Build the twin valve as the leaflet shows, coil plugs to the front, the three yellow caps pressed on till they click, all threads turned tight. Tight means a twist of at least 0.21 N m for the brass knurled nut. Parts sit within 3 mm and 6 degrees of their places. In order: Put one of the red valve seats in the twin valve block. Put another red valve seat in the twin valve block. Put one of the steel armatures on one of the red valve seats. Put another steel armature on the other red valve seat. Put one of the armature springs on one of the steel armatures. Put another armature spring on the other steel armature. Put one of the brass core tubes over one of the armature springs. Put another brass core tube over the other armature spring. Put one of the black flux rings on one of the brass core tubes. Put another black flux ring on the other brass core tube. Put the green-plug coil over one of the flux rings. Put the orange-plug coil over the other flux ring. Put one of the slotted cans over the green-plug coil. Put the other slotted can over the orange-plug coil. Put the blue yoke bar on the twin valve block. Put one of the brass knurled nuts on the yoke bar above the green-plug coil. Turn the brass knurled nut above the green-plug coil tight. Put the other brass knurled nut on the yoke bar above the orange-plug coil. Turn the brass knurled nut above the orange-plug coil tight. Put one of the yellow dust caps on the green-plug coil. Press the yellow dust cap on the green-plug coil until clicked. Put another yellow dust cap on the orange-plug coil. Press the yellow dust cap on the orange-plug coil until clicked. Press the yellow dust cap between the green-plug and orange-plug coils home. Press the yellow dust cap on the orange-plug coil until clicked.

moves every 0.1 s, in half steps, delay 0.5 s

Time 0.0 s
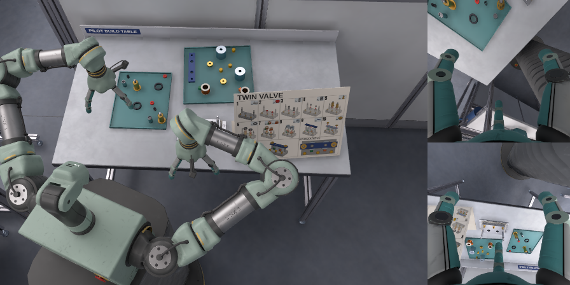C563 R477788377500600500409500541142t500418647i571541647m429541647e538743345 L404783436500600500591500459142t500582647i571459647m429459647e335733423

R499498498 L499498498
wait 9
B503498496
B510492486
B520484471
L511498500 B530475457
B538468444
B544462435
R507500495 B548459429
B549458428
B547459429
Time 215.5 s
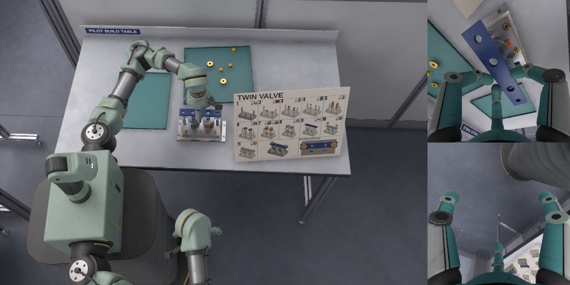C563 R481814316500600500493500600142t500418647i571541647m429541647e482770247 L479829449501600506497506400026t500529633i511488630m489488630e424789486

L497520497
L497526497
L499522496
hold
hold
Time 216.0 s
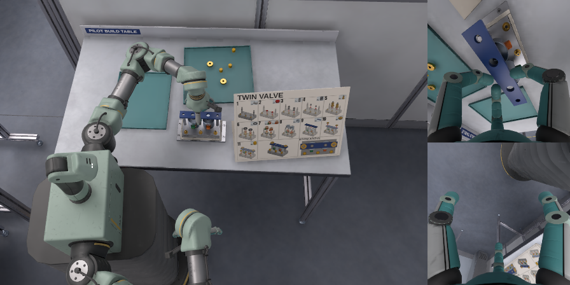C563 R481814316500600500493500600142t500418647i571541647m429541647e482770247 L479833449502600506497506400025t500529633i511488630m489488630e423792487

hold
hold
L497496497
hold
L496496500
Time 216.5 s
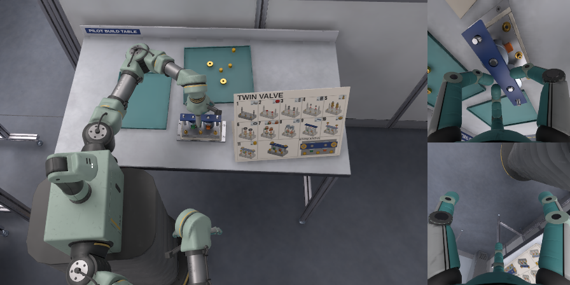C563 R481814316500600500493500600142t500418647i571541647m429541647e482770247 L479837449502600506497506400025t500529633i511488630m489488630e423794487

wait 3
L497498499t500490496i496505497m504506496
Lt500497499i499502499m501502499
Lt500501500i501500500m499500500
Lt500501502i503499500m497499500
Lt500503504i504498500m496498500
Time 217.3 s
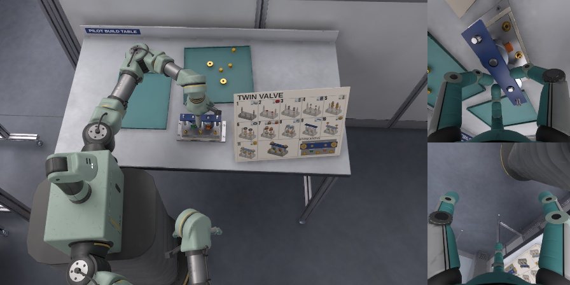C563 R481814316500600500493500600142t500418647i571541647m429541647e482770247 L479837449502600506497506400025t500529633i511488629m489488630e423794487

Lt500504506i505498500m495498500
Lt500507506i513495503m487495503
Lt500503503i513497504m487497504
Lt500501499
Lt500497495i506500502m494500502
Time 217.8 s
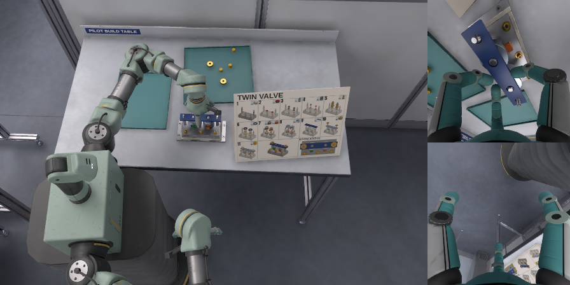C563 R481814316500600500493500600142t500418647i571541647m429541647e482770247 L479837449502600506497506400028t500531634i512487629m488487629e422794487

Lt500496494i503500501
hold
L497494497t500499498
L497482497
L496470500500496500500
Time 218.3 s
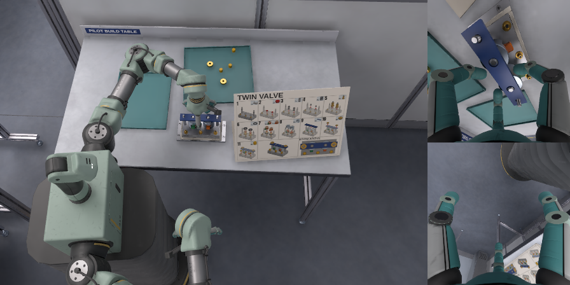C563 R481814316500600500493500600142t500418647i571541647m429541647e482770247 L479837450502600506497506400049t500536638i527484633m473483633e422794487

L490460508499480498500
L485458521497458499500
L487472542497434497500
L494488561495414498500
L508504579495402498500
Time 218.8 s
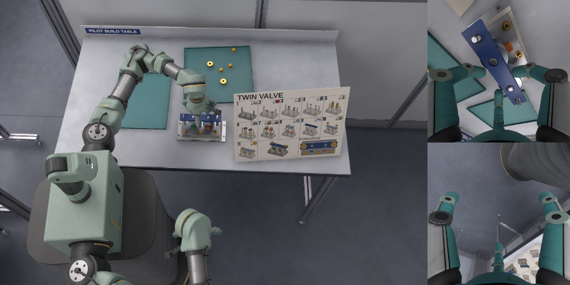C563 R481814316500600500493500600142t500418647i571541647m429541647e482770247 L479836450502600506497506400049t500533634i528484634m472484634e422793487

L522512592495398498500
L536516606497398497500
L547516617497400497500
L556516624497406499500
L562516628497414499500
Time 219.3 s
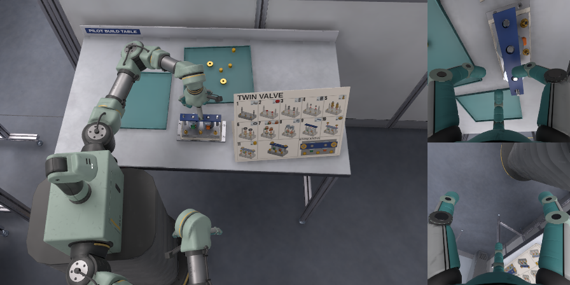C563 R481814316500600500493500600142t500418647i571541647m429541647e482770247 L477832457501600504536503407049t500533634i528484634m472484634e418792488

L567518628497424499500
L568520626500436500500
L565526618500448500500
L560530605500458500500
L547538585502470499500
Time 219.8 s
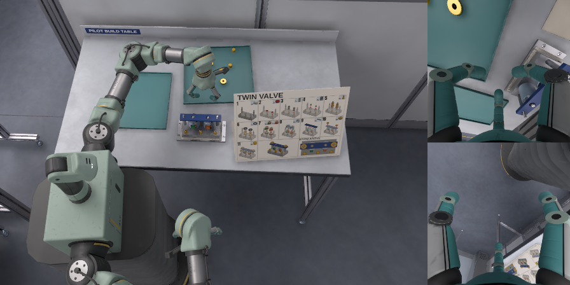C563 R481814316500600500493500600142t500418647i571541647m429541647e482770247 L486835479500600501584500446049t500533634i528484634m472484634e419794488

L535544561502480499500
L521544537
L509538518502494499500
L502524506
hold
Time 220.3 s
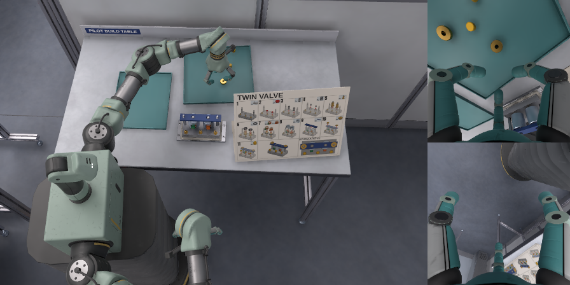C563 R481814316500600500493500600142t500418647i571541647m429541647e481770247 L498841501500600499598500480049t500533634i528484634m472484634e431795484

L499502496
hold
hold
hold
hold
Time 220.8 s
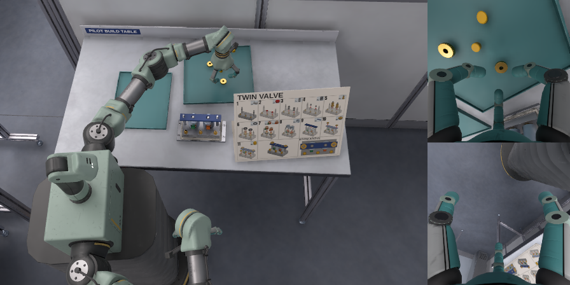C563 R481814316500600500493500600142t500418647i571541647m429541647e481770247 L501848506500600500599500485049t500533634i528484634m472484634e435798482

L499494496
hold
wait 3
L500510496500486500500t500495499i496502499m504502499
L504524494500474500500
L504542494500472500500i497502499
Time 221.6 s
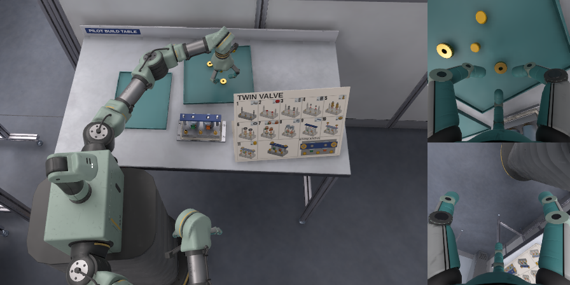C563 R481814316500600500493500600142t500418647i571541647m429541647e481770247 L501848506500600500599500485049t500533634i528484634m472484634e435798482

L502552495i498501499
L499548496i500501500
L497540497i499501500
L497524499
hold
hold
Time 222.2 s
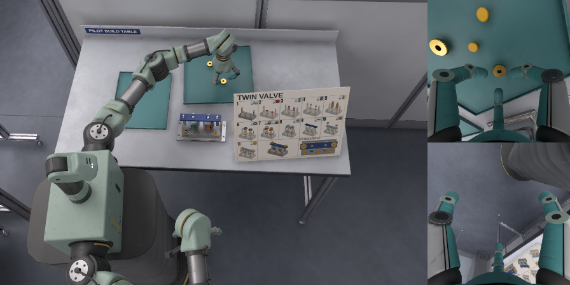C563 R481814316500600500493500600142t500418647i571541647m429541647e481770247 L502853505500600500600500496041t500528633i525486633m476486633e436800481

L499498496
hold
L499496496500498500500
hold
hold
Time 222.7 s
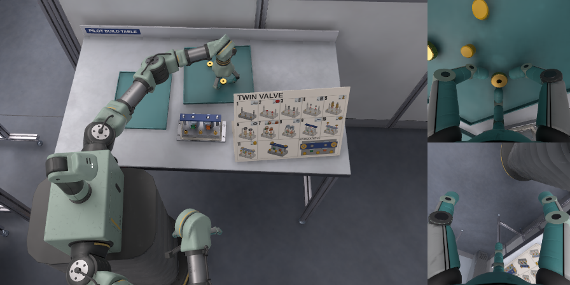C563 R481814316500600500493500600142t500418647i571541647m429541647e481770247 L502858505500600500600500498040t500528633i524486633m476486633e436803481

Lt500496500i496502500m504502500
Lt500495500m504503500
Lt500495500i496502500m504503500
Lt500496500i496503500m504503500
Lt500497500i496503500m505503500
Lt500497500i496503500
Lt500501500i500500499m505503500
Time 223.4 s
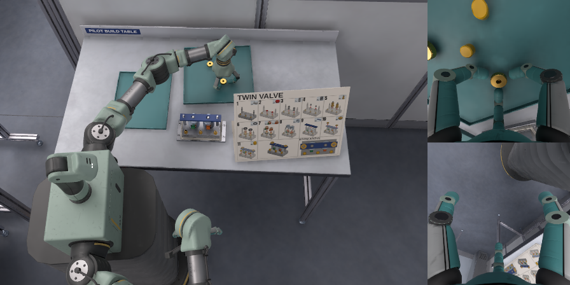C563 R481814316500600500493500600142t500418647i571541647m429541647e481770247 L502858505500600500600500498036t500526633i522487633m477487633e436803481

Lt500498497i495503496m505503496
Lt500493495i489506493m510505493
hold
L497494497
L497482497i491505495
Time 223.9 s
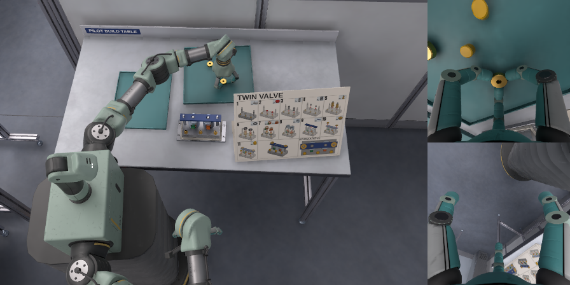C563 R481814316500600500493500600142t500418647i571541647m429541647e481770247 L502858505500600500600500498025t500521633i518490633m482490633e436803481

L494466496
L485442484500490500500
L471424471500474500500
L449414449500448500500
L431418431500424500500
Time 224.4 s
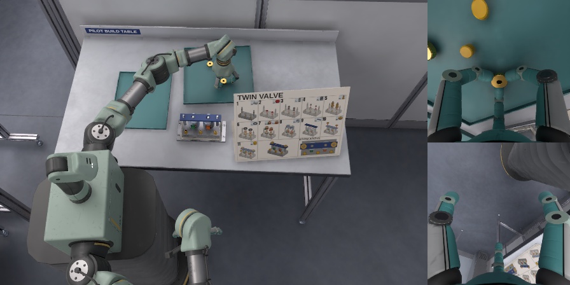C563 R481814316500600500493500600142t500418647i571541647m429541647e481770247 L502858505500600500600500498022t500520632i516491632m484492632e436803481

L420428420500406500500i491506494
L418442414500398500500t500493496i489507493m510505493
L422456417500394500500t500491495i488508492m512506492
L429464419500392500500i487508491
L435470423498390501500m512506492
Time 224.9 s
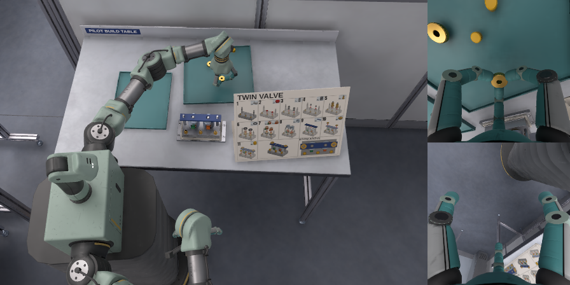C563 R481814316500600500493500600142t500418647i571541647m429541647e481770247 L498848501500600500599500513022t500520632i516491632m484491632e429798484

L438474426498390501500
L442476431498390501500
L445478432498392501500
L450478434500392500500
L453478437500392500500
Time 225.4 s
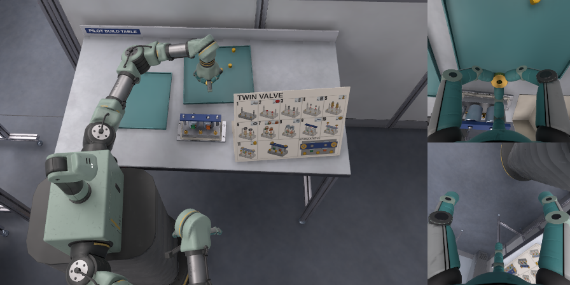C563 R481814316500600500493500600142t500418647i571541647m429541647e481770247 L484838486500600501571499570022t500520632i516491632m484492631e415797489

L458478437500392500500
L460478438498392501500
L462478438498390501500e498500501
L463476440498390501500e504496500
L466476438500390500500e510494498
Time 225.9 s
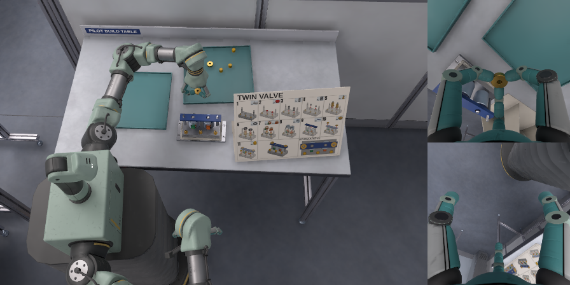C563 R481814316500600500493500600142t500418647i571541647m429541647e481770247 L474834474500600500509500600022t500520632i516491632m484492631e409796490

L468474437500392500500e516494498
L472474436500398500500e523494497
L477474438498404501500e525496498
L481482443498418501500
L485490448498432501500
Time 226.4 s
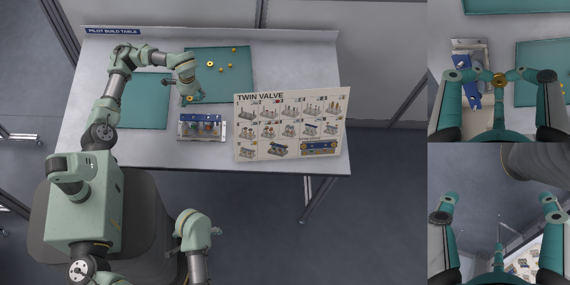C563 R481814316500600500493500600142t500418647i571541647m429541647e482770247 L468830462500600500443500582022t500520632i516491632m484492631e408795490

L490504463500454500500
L493516477
L496518489
hold
hold
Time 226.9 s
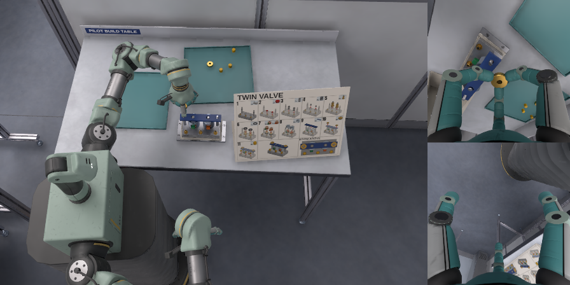C563 R481814316500600500493500600142t500418647i571541647m429541647e482770247 L464827452500600500407500538022t500520632i516491632m484492631e411795490

hold
hold
hold
hold
L497498499
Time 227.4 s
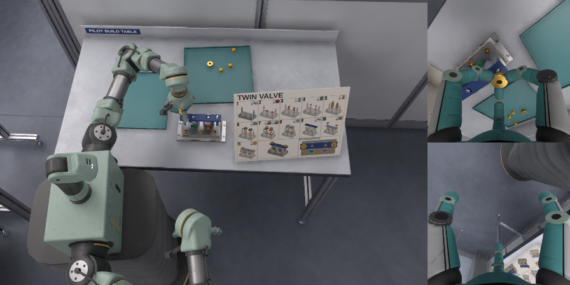C563 R481814316500600500493500600142t500418647i571541647m429541647e481770247 L462829448500600500402500518022t500520632i516491632m484492631e413797489

hold
Li488509491
L497498499
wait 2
L499502498
L501506497498500501500
L503510497
L503512497
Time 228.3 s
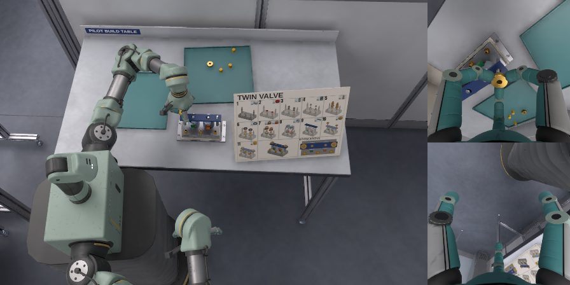C563 R481814316500600500493500600142t500418647i571541647m429541647e481770247 L462829448500600500402500518022t500520632i517492631m484492631e412797489

L501510497
L499510498
L497512499
L497514499
L497512499
L499508498499500498500m511507493
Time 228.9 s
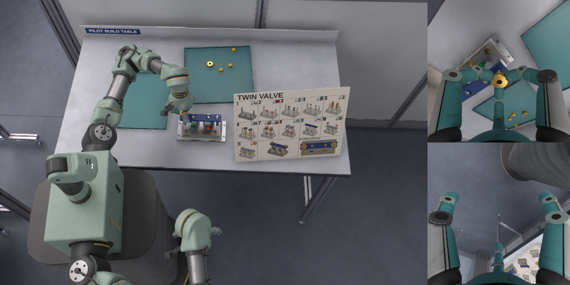C563 R481814316500600500493500600142t500418647i571541647m429541647e481770247 L463831448499600499402500518022t500520632i517492631m485492631e412798489

L499502498
hold
hold
hold
L497498499500528500500
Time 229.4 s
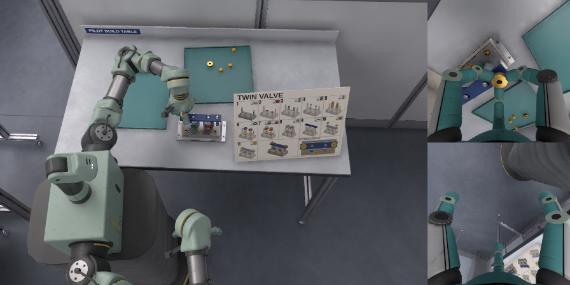C563 R481814316500600500493500600142t500418647i571541647m429541647e481770247 L463834448499600499402500518022t500520632i517492631m485492631e412798489

L499498498500558500500
L499498498500598500500
L499498496500626500500
L497498497500644500500
L497498497500654500500
L497498497500658500500
